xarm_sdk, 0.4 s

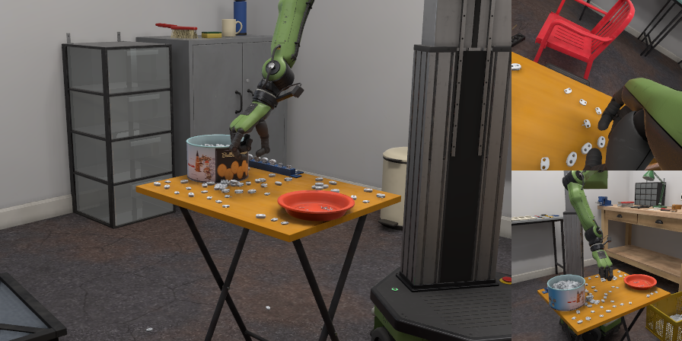R 103 -649 83, 1 7 -100, 39 -92 -6, 15, tips 17 26 107, 17 68 108, 6 44 74, -10 40 66. Base. Camera 1644 -920 444, -95 17 -24, 18 98 1
arm.set_servo_cartesian([102.8, -649.4, 83.3, -176.5, -2.3, 22.9])
arm.set_gripper_position(132)
arm.move_thumb(17.3, 26.0, 106.5)
arm.move_index(17.4, 68.2, 107.9)
arm.move_middle(6.0, 43.7, 74.0)
arm.move_ring(-9.8, 40.1, 65.6)
base.move(0.0, 0.0, 0.0)

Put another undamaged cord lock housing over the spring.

arm.set_servo_cartesian([101.8, -649.4, 78.8, -176.3, -2.3, 22.6])
arm.set_gripper_position(130)
arm.move_thumb(17.2, 26.6, 106.8)
arm.move_middle(5.8, 43.8, 74.2)
arm.move_ring(-9.8, 39.8, 65.5)
